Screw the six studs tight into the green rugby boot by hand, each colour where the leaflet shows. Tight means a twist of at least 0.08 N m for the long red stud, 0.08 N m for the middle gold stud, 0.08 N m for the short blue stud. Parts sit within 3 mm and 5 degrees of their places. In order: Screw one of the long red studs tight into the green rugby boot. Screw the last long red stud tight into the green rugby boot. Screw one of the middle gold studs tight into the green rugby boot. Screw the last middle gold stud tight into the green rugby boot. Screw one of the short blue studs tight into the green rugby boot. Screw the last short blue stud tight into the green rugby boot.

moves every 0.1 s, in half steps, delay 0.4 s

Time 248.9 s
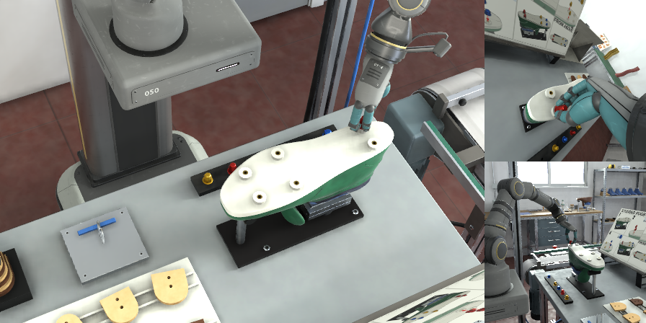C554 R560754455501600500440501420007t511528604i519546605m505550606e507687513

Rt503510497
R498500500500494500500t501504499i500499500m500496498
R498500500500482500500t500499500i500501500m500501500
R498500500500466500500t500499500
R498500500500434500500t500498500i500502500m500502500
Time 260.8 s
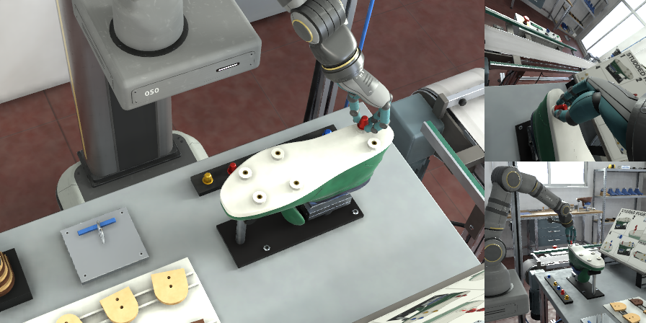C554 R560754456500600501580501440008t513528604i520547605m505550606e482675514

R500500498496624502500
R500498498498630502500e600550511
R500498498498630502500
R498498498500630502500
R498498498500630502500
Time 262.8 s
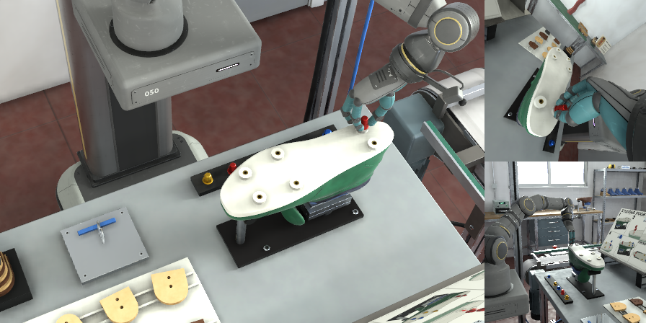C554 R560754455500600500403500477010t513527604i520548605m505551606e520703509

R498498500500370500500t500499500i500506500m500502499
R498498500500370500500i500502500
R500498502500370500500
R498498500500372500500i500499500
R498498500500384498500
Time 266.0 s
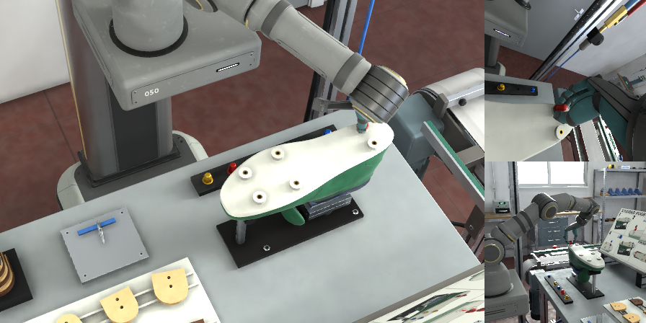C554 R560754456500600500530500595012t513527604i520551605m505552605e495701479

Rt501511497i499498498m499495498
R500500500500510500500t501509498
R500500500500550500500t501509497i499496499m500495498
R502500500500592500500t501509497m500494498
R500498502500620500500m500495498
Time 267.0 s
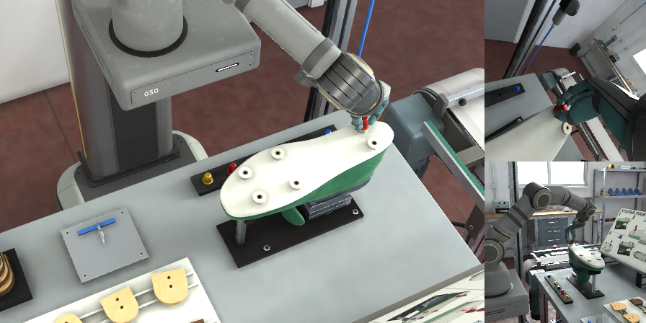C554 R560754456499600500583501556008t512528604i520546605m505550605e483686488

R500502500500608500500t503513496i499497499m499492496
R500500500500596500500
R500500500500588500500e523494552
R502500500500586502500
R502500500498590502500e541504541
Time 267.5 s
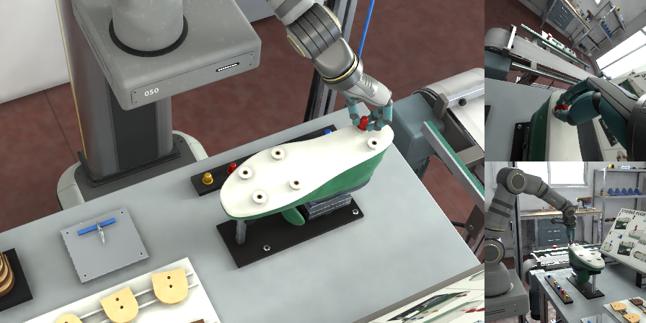C554 R560754456499600500593501462007t512529604i520547605m505551605e480676508

R502500498498594502500
R502500498496606502500
R500500496498620502500
R500500496498628504500
R500498496498630504500
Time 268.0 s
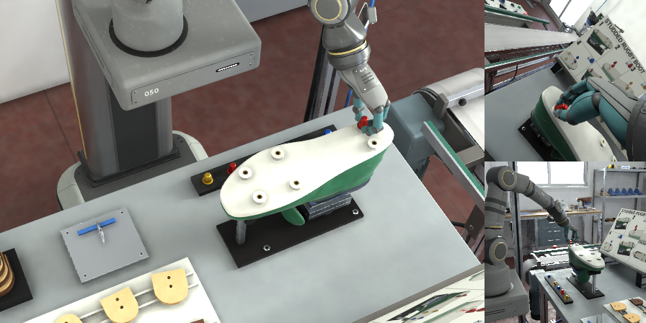C554 R560754456500600502545501411007t512530604i520547605m505552605e487675518

R498498496498630504500
R498500498498618502500
R498500498498578502500
R498500498500536502500
hold
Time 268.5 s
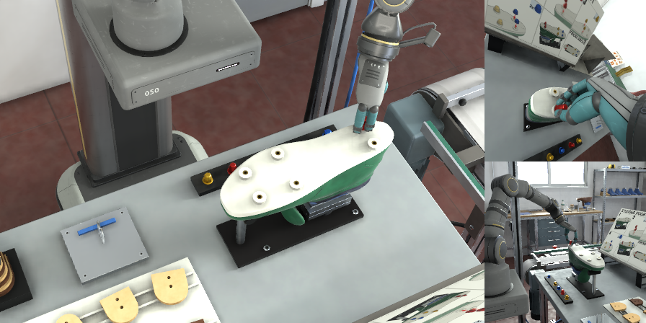C554 R561754456500600501450501413007t512529604i520547605m505551605e506686519

Rt502511496i499497499
Rt502512496
R498498500t501507498i499498500m500495498
Rt500502500i500499500m500498500
R496498502500494500500t500499500i500501500m500501500
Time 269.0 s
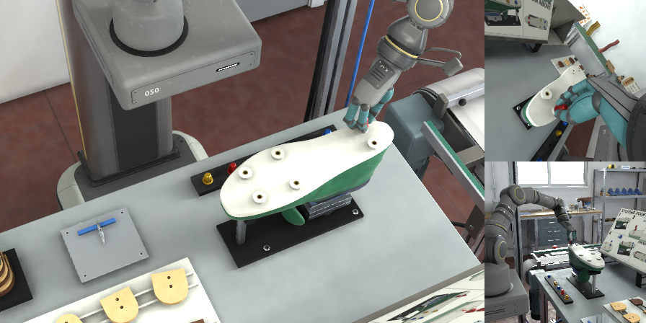C554 R561754455500600500423500436007t512529604i520547605m505551606e514693516

R496500502500482500500t500499500i500501500m500502500
R498500500500462500500t500499500i500502500m500503500
R498500500500430500500t500498500i500502500m500503500
R498498500500400500500t500495500i500507500m500504500
R498498500500382500500t500495500i500507500
R498498500502376500500
R500500500502376498500t501499500
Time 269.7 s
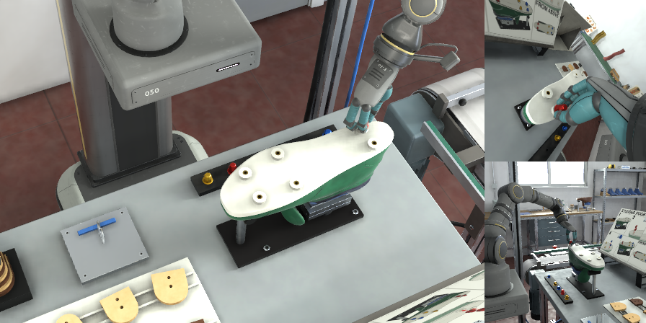C554 R560754455499600500440500420013t512526605i520549605m505554606e509688518

R500498500502380498500
R498498500500390498500
R498498498500402498500
R498498498500410498500e462496467
R498498496502414498500
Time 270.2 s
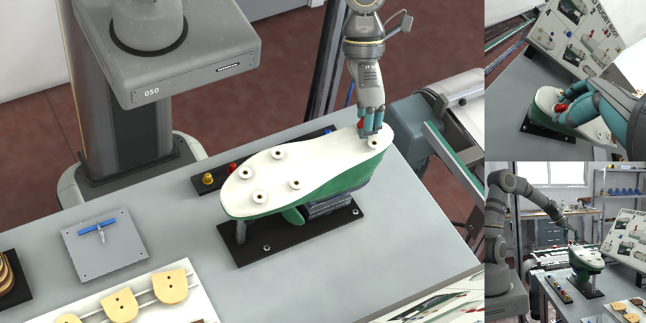C554 R560755456499600501531501405022t513522605i520556605m505557606e490676519

R498496496502414498500e475506450
R500496496502408498500
R502496496502396496500
R502496498504382496500
R502496498504376496500
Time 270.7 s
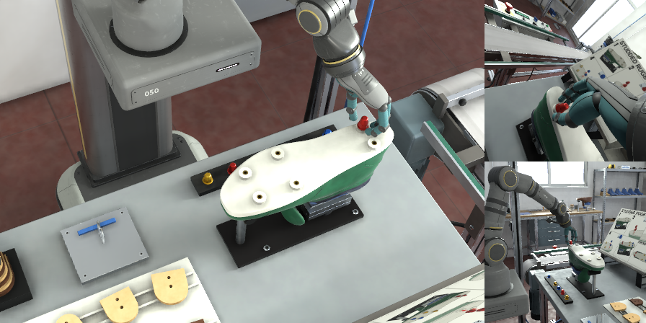C554 R560755456498600500587502450022t513522605i520556605m505557606e481675512

R500496498504376498500
R498498498504376498500
R496500498504396498500
R496500496502438498500
R498498498502476500500
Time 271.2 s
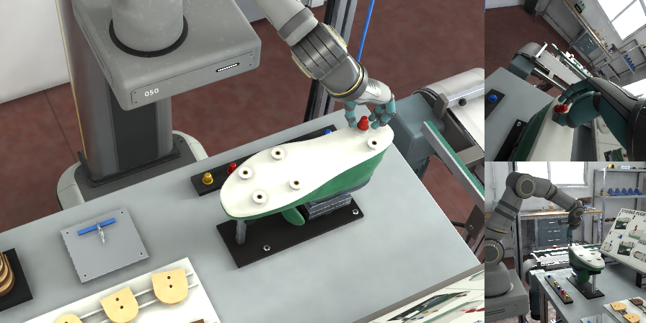C554 R560754456499600499593501537022t513522605i520556605m505557606e482683493

R498498500
hold
R498500498500500500500
hold
Rt500506500i500496500m500494499
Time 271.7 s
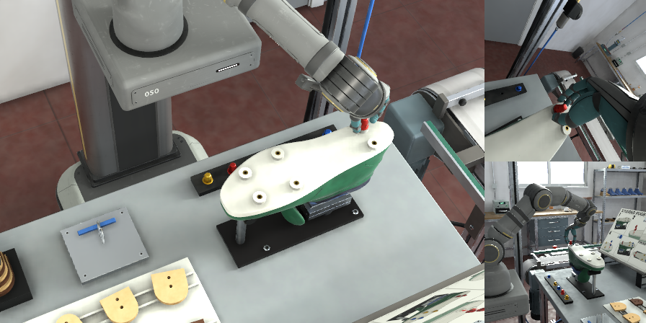C554 R560754456499600500566500575022t513522605i520556605m505557606e487692484

hold
R500498500i500495500m500494500
Rt500505500i500495500m500495500
Rt499500500i500495500m500495500
Ri500495500m500500499
Rt500500499i500495500m500501499
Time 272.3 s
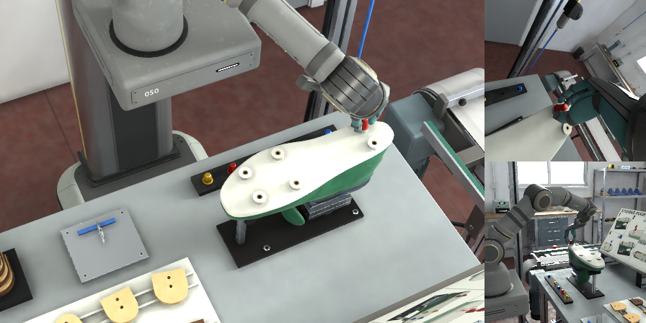C554 R560754456499600500566500575012t513527605i520553605m505551605e487692484

Ri500494500
Rt500506499i499498499m500498500
Rt501511498i498497498m500495499
Rt501512497i498496498m500494499
Ri499495498m500495498
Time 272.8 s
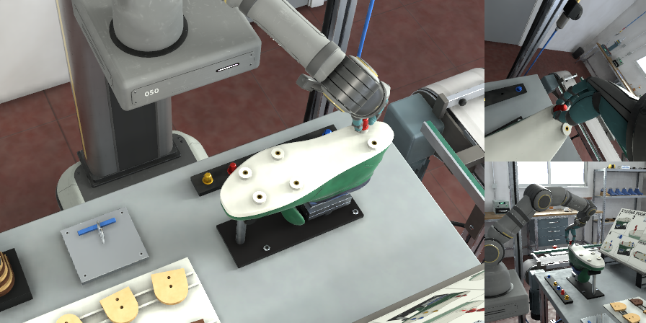C554 R560754456499600500566500575010t513526605i521547606m505551605e487692484

R500500500500518500500t500510497m500494497
R500500500500558500500
R500500500500594500500
R500500500498614500500
R500500500498618500500t501512496m499493497
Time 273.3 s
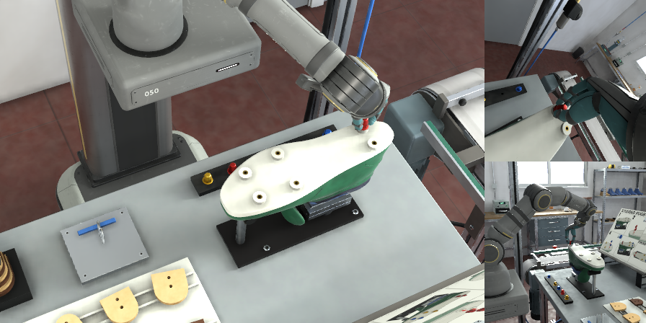C554 R560754456500600500568500574008t513528605i520547605m505550606e487691484

R500500500500618500500t502514495
R498500498500612498500i498495498m500492497
R498500498500602500500
R500500500500592500500m500491496
R500502500500588500500m499491496e521492551
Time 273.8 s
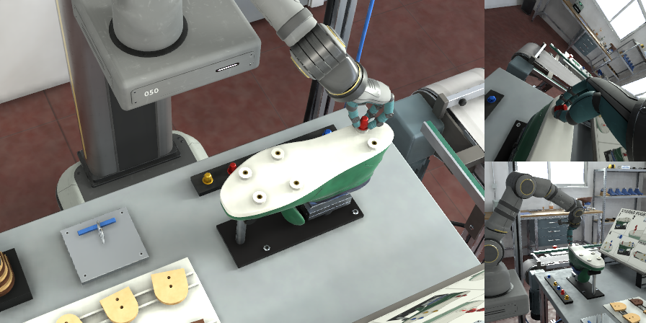C554 R560754456499600500600501498007t512528604i520546605m505550605e480678502

R500502500500586500500
R500500500500588502500e538502539
R500500498500598502500
R500500498498610502500
R500500496496616502500
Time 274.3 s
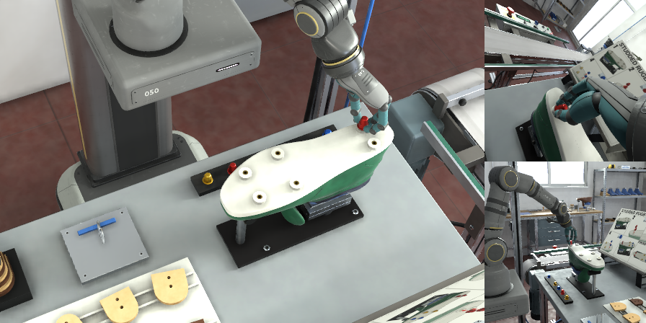C554 R560754456500600501571500430007t512529604i520547605m505551606e483675515

R500500496498618502500
R500500496498620502500
R498500498500620502500
R498498498500618502500
R498498498500618502500
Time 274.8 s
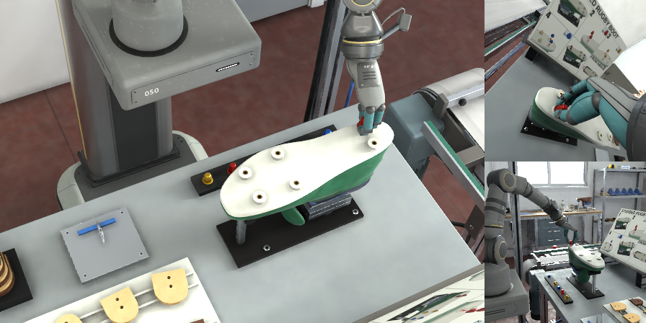C554 R561754456501600501494501400007t512529604i520546605m505550606e496679520

R498500498500618502500
R498500498502612502500
R498500500502576502500
Rt504512496m500491495
hold
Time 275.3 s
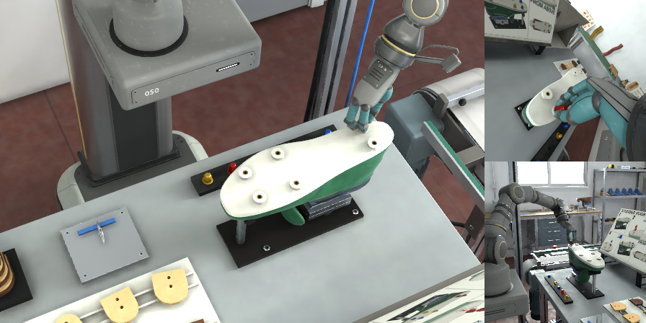C554 R560754455501600499415500447007t512529604i520546605m505550606e516695514

Rt504510497i499496498
Rt503508498i500497499m500492496
Rt502506498i500498499m500494497
Rt500502499i500499500m500498499
R498498502500496500500t499500500i499500500m500501500
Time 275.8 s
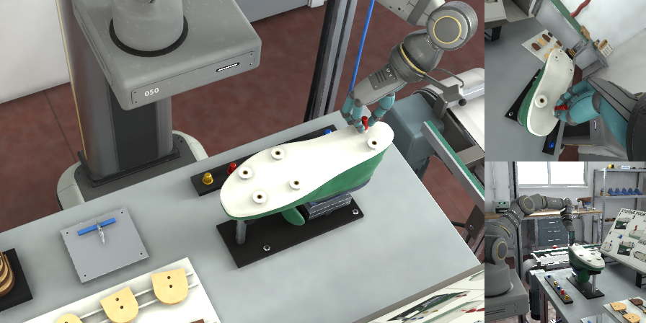C554 R560754455500600500403500477007t512528604i520546605m505550606e520704508

R498498502500484500500t500499500i499501500m500501500
R498498502500466500500t500498500i499502500m500502500
R498500500500434498500t500498500i500502500m500503500
R498498500500404498500t500494500i500507500m500506500
R498498500500386500500t500495500i500509500m500504500
R498498502500380500500t500497500
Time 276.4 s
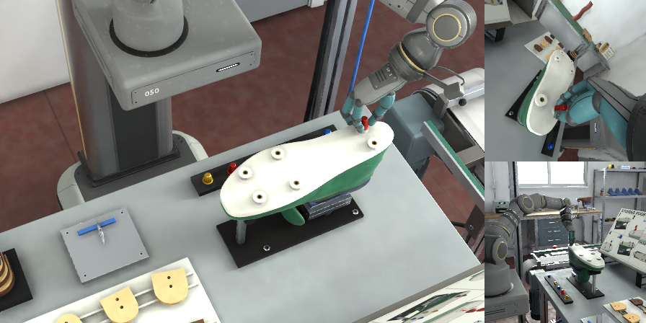C554 R560754455500600500405500468011t512527604i520549605m505552606e519701510

R498500500500378500500i500503500
R498498500500378500500
R498498500500378500500
R498498502500380500500i500499500
R498500500500386500500
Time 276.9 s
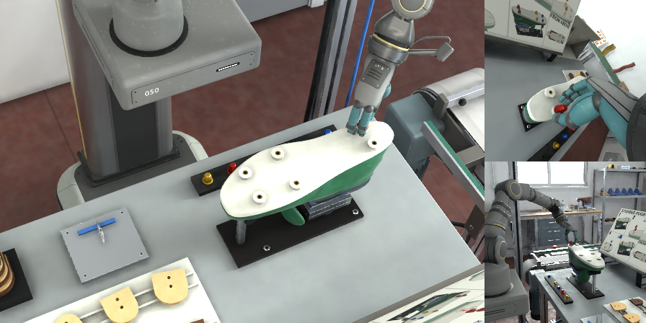C554 R560754456500600500461500408023t512522604i520558605m505557606e504684519

R498500500500394498500
R498498498500402498500
R498498496500408498500e460496461
R498496496500412498500
R498498494502410498500
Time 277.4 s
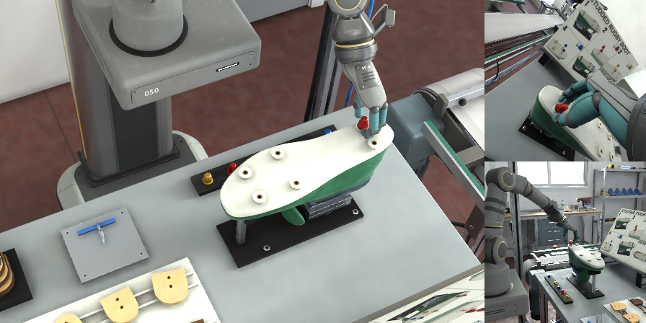C554 R560755456499600501550501414022t512522604i520557605m505557606e486675518

R500496496502402498500
R502496498502396498500e493524425
R502496498502388496500
R500496498502384496500
R498498498502380498500
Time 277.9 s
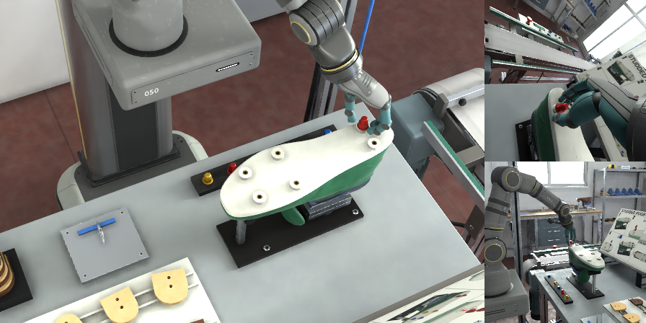C554 R560755456498600500595501469022t512522604i520556605m505557606e480676508

R498498498502378500500
R498500498502378500500
R498500498502380500500
R496500498502380500500
R496500498502400502500
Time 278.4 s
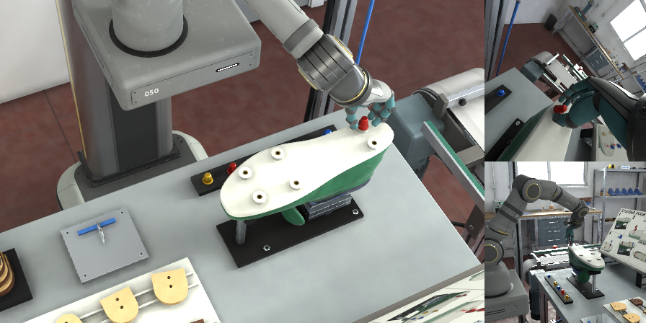C554 R560754456500600499582501557022t512522604i520556605m505557606e483686488

R496502498502440502500
hold
hold
hold
hold
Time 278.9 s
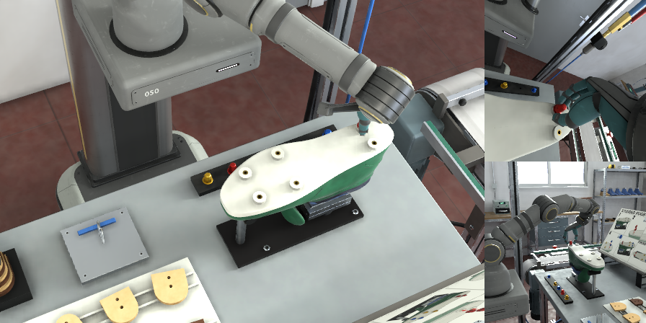C554 R560754456501600500514500599022t512522604i520556605m505557606e498706478

Rt500505500i500495500m500494499
hold
Ri500495500m500494500
Rt500504500i500495500m500495500
Rt500504500i500495500m500495500
Rt500499500i500494500m500500499
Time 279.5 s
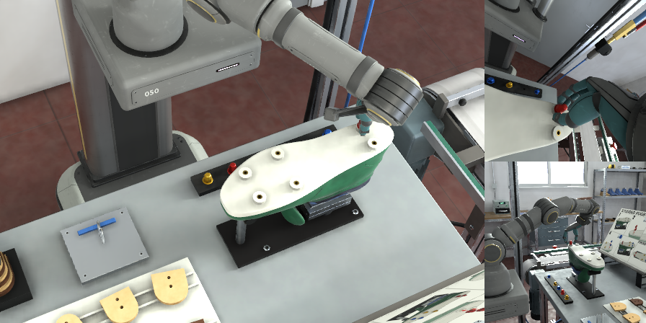C554 R560754456500600500512500599015t512525604i520553605m505553605e499706478

Rt500502499i500498499m500498499
Rt501508498i499497499m500496498
R500500498500518500500t501510497i499497498m500495498
R500498500500560500500t501511497i499496498m499494498
R500498500500598500500m499493498
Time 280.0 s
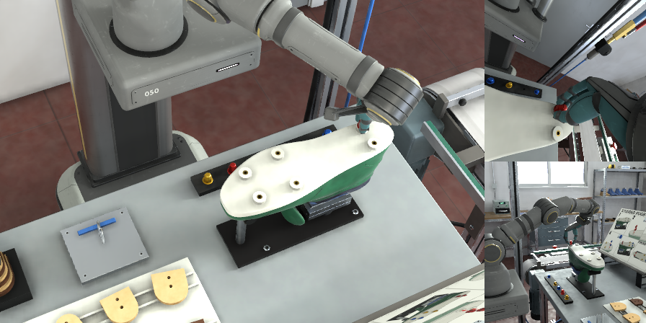C554 R560754456500600500513500599011t512526605i520548606m506550605e499706478

R498498502500618500500
R498498502500622500500t501511497i499496499
R498498502500622500500t501513496i499495499m500494497
R500498500500622500500t502514495i499495498m500493496
R500500500500622500500
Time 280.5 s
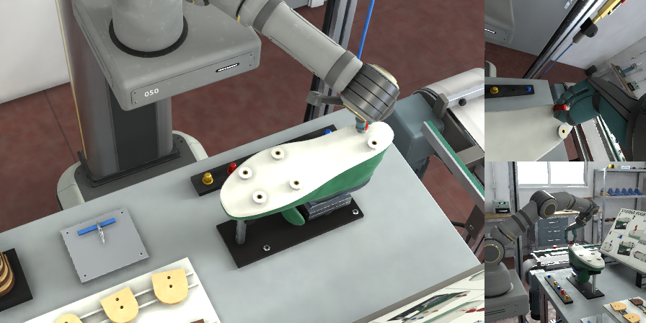C554 R560754456500600500559500581008t513527604i520548605m505549606e488694482

R500500500500618500500
R498498502500610500500m499493497
R498500502500600500500
R500500502500592500500
R500500502500586500500e522492554
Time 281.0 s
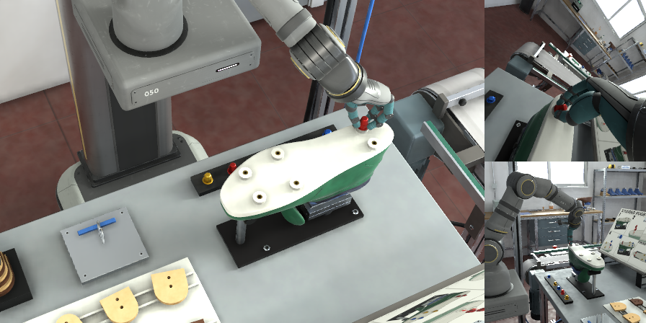C554 R560755456499600500600501497008t512528604i520547605m506550605e479678501

R502500502500586500500
R502500502500590500500e541504545
R502500500498600502500
R502500498498608502500t502511497
R502498498498616502500
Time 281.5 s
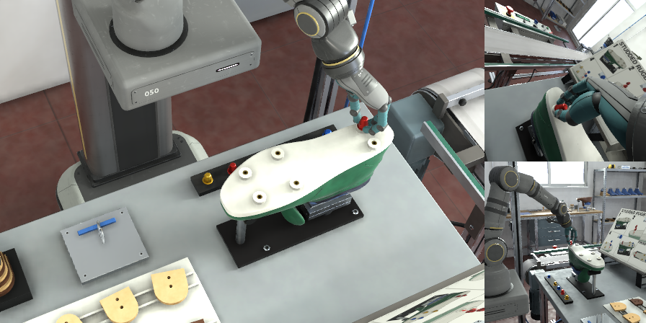C554 R560754456500600501571501430007t512529604i520548605m505550605e483675515

R500498498498622502500
R500498498498624502500
R500498498498624502500t502513496
R500498498498622502500
R500498498500622502500
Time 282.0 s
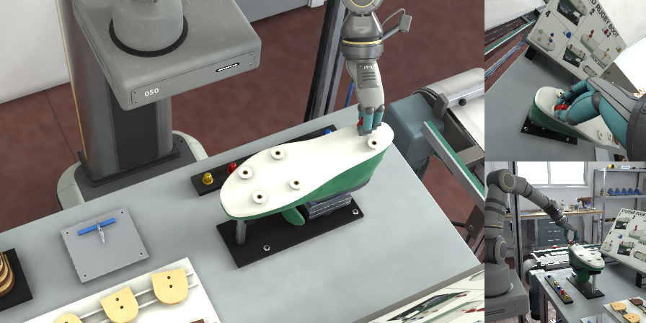C554 R560754456501600501493501400008t512528604i520548605m505550605e497679520

R500498498500622502500
R498500498500596502500
R498500498500552502500
hold
hold
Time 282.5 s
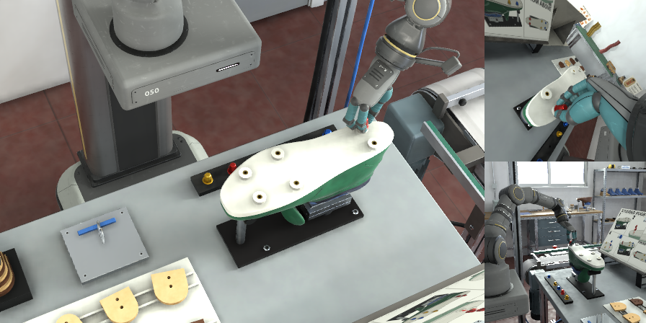C554 R560754455501600500413500451007t512528604i520547605m505550606e517697514

R500498500t502512496i499496499
Rt501506498i500498499m500496498
R498498502500496500500t500499500i500500499m499500500
R498498502500484500500i500501500m500501500
R498498502500466500500t500498500i500502500m500502500
R500498502500434500500t500498500i500502500m500503500
R498498500500406500500t500497500i500503500m500504500
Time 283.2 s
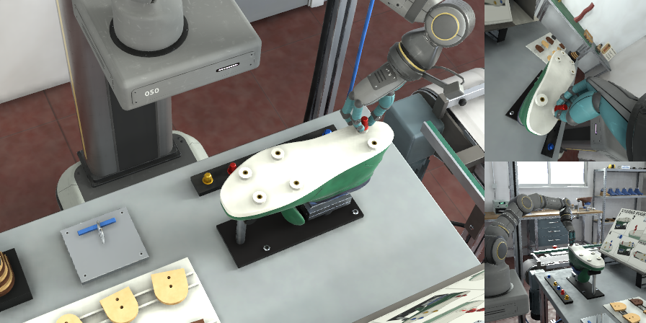C554 R560755455500600500404500472008t512528604i520547605m505550606e520703510

R498498500500388500500t500496500i500506501m500505500
R498498500500382500500t501497500i500506501
R498500500500380500500m501502500
R500500502500380500500
R500498502500380500500i500501500
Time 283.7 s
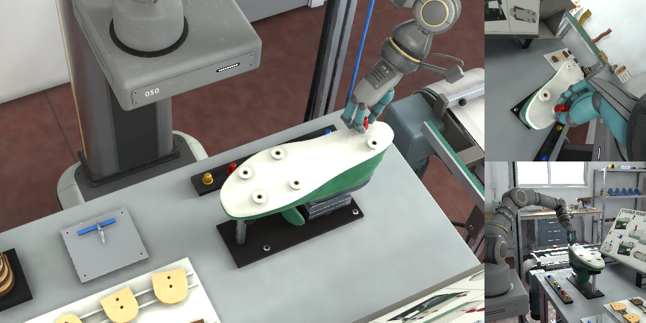C554 R560754455500600500426500433015t512524604i520551605m505554606e511690518

R498498500500382500500
R498498498500390500500
R498498498502398498500
R498498498502406498500
R496498496500412498500e464496462
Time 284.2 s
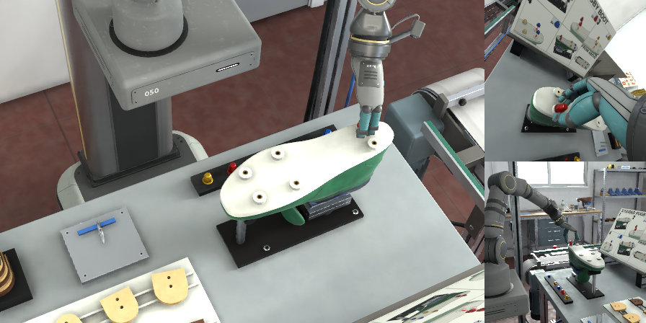C554 R560755456500600500512500401022t512522604i520556605m506557606e491677520

R498498494500414498500
R498498494500412498500e476508440
R502496496502404498500
R500494498502396498500
R502496498504388498500
